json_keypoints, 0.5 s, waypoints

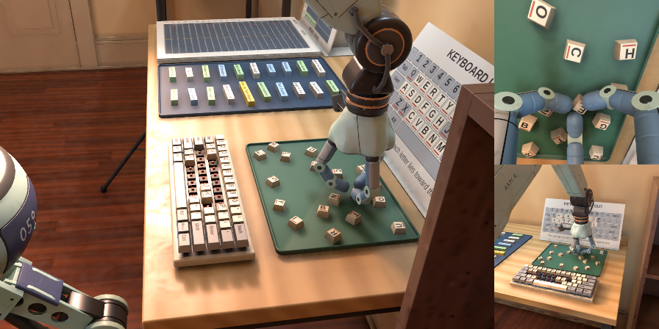R 556 -21 12, 1 0 -100, 94 -35 1, 14, tips 0 -14 131, 15 7 133, -14 6 132. Base. Camera 325 -637 480, 8 83 -55, 100 -9 1
{"arm": {"points": [555.6, -21.1, 132.1, 540.4, -15.5, 12.0, 572.5, -27.5, 12.3], "thumb": [0.0, -14.3, 130.9], "index": [14.7, 7.1, 132.6], "middle": [-13.8, 5.7, 132.5]}, "base": [0.0, 0.0, 0.000]}

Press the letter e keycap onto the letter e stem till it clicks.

{"arm": {"points": [552.0, -20.5, 150.4, 542.6, -17.0, 30.4, 561.6, -23.2, 30.4], "thumb": [0.0, -14.8, 131.3], "index": [10.8, 6.2, 130.7], "middle": [-10.3, 5.7, 130.6]}, "base": [0.0, -0.1, 0.000]}
